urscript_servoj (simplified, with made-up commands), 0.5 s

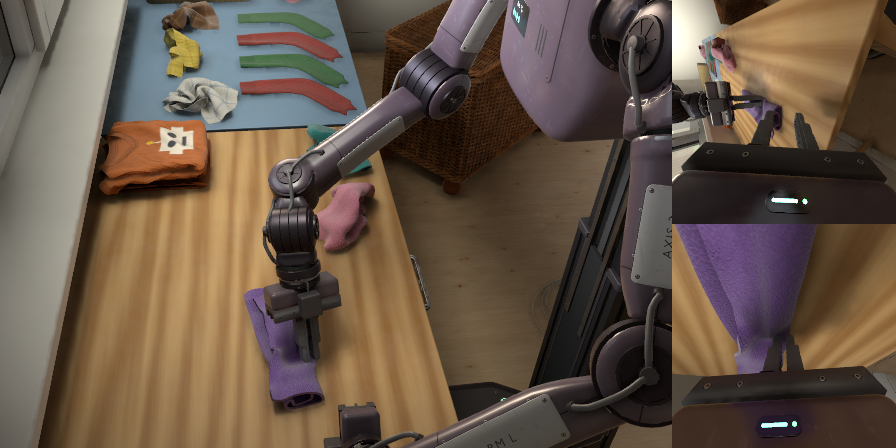R joints 18 1 -30 56 -54 -48 -28, 414 45 783, -8 41 -91, -96 -27 -3, 6. L joints 14 43 -34 60 -71 18 72, 377 222 830, 0 -80 -60, 0 60 -80, 30. Torso joints 888. Base. Camera 502 819 1717, -12 -75 -65, -99 14 3
right: servoj([0.3095, 0.0179, -0.5198, 0.9805, -0.9508, -0.8445, -0.4943])
right: rq_move(240)
left: servoj([0.2375, 0.7451, -0.5865, 1.0556, -1.2306, 0.3109, 1.2561])
left: rq_move(186)
set_torso([0.888])
set_base([0.000, 0.000, 0.0000])

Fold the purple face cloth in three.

right: servoj([0.3364, 0.0204, -0.5911, 0.9690, -1.0115, -0.8954, -0.5457])
right: rq_move(237)
set_base([0.000, 0.000, -0.0002])
